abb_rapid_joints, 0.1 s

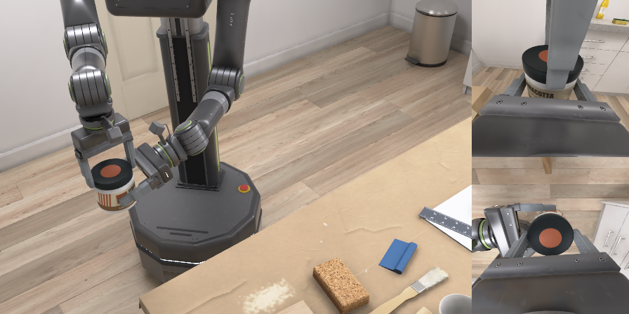R joints 64 -16 41 0 -101 157, 641 40 165, 0 0 -100, 77 -64 0, 90. L joints 17 -4 80 60 -45 114, 640 40 113, 69 -68 -24, -71 -71 0, 89. Torso joints 731. Camera 1444 498 860, -78 -17 -61, -18 98 -5
T_ROB_R: MoveAbsJ [64.3,-15.6,40.7,0.2,-101.1,156.7], vmax, fine, tool0;
T_ROB_R: g_MoveTo 90.1;
T_ROB_L: MoveAbsJ [17.2,-3.7,79.9,59.7,-44.5,114.3], vmax, fine, tool0;
T_ROB_L: g_MoveTo 88.8;
Set_torso [731.2];

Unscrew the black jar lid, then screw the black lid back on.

T_ROB_R: MoveAbsJ [64.2,-15.6,41.0,0.3,-101.5,129.4], vmax, fine, tool0;
T_ROB_R: g_MoveTo 80.2;
T_ROB_L: MoveAbsJ [18.8,-1.8,77.8,64.5,-47.8,111.0], vmax, fine, tool0;
T_ROB_L: g_MoveTo 78.8;
